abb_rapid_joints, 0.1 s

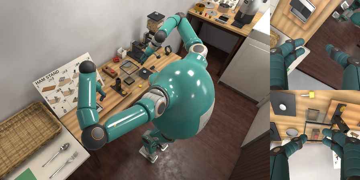R joints 98 60 -60 142 84 -86 2, 339 -72 264, 34 20 -92, -25 96 11, 31, tips 0 -25 145, 12 23 146, -12 23 146. L joints -10 104 44 123 -66 100 -102, 295 383 303, 1 0 -100, -79 -61 0, 44, tips 0 31 146, 12 -30 147, -12 -30 147. Torso joints 470. Base. Camera -200 645 1059, 39 -48 -79, -74 -67 4
T_ROB_R: MoveAbsJ [98.5,60.0,-60.3,142.0,84.5,-86.1,2.0], vmax, fine, tool0;
T_ROB_R: g_MoveTo 31.1;
T_ROB_R: Set_thumb [0.0,-24.9,145.2];
T_ROB_R: Set_index [11.5,23.1,146.3];
T_ROB_R: Set_middle [-11.5,23.5,146.4];
T_ROB_L: MoveAbsJ [-9.8,103.9,43.6,123.2,-66.2,99.6,-102.2], vmax, fine, tool0;
T_ROB_L: g_MoveTo 44.1;
T_ROB_L: Set_thumb [0.0,31.1,145.6];
T_ROB_L: Set_index [11.5,-30.2,146.5];
T_ROB_L: Set_middle [-11.5,-30.1,146.7];
Set_torso [469.7];
Set_base [0.0,0.0,0.0];

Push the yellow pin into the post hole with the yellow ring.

T_ROB_R: MoveAbsJ [97.0,58.1,-62.2,140.6,84.3,-86.3,2.2], vmax, fine, tool0;
T_ROB_R: g_MoveTo 30.8;
T_ROB_R: Set_thumb [0.0,-25.0,145.2];
T_ROB_R: Set_index [11.5,23.2,146.2];
T_ROB_R: Set_middle [-11.5,23.6,146.3];
T_ROB_L: MoveAbsJ [-9.9,104.0,43.5,123.1,-66.2,99.5,-102.3], vmax, fine, tool0;
T_ROB_L: g_MoveTo 43.9;
T_ROB_L: Set_thumb [0.0,31.0,145.7];
T_ROB_L: Set_index [11.5,-30.4,146.5];
T_ROB_L: Set_middle [-11.5,-30.0,147.0];
Set_base [0.0,0.1,0.0];
